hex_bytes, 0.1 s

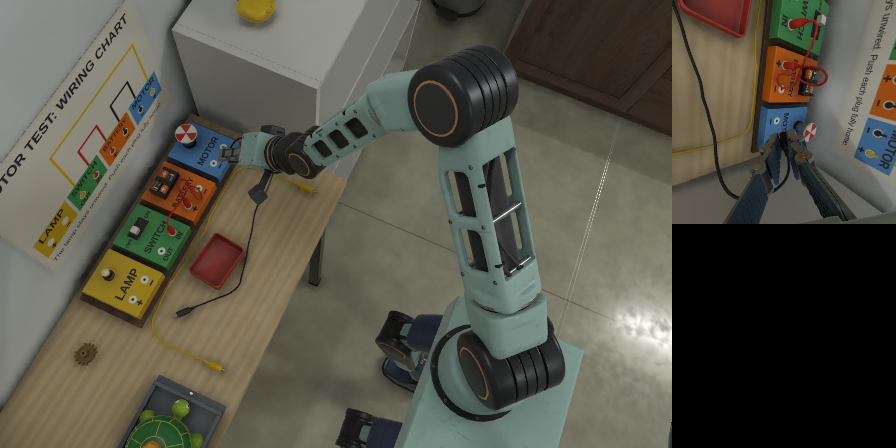R -159 1022 535, -58 73 35, -80 -59 -9, 11. Base. Camera 1140, 5 93 36, 100 -5 0

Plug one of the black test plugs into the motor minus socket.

80082084280B7F55F7FFC800800800
